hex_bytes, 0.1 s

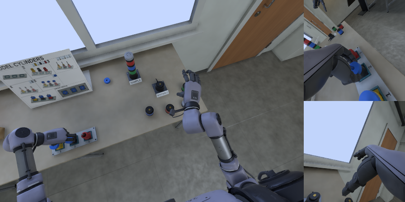R 150 561 313, -13 68 72, 24 -68 69, 96, tips 15 -12 123, 26 105 124, 5 106 125, -16 106 122, -40 102 103. L -480 772 57, -1 100 1, -95 -1 -30, 36, tips 14 -21 124, 23 -72 125, 5 -74 125, -12 -42 56, -28 -39 51. Base. Camera 1685, 0 93 36, 100 0 0

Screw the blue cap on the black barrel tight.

8008008008008008000008008008008008008008008008008008008008008008007FD7F680580A81185FC71800800800800800800800800800800800800800800800800800800
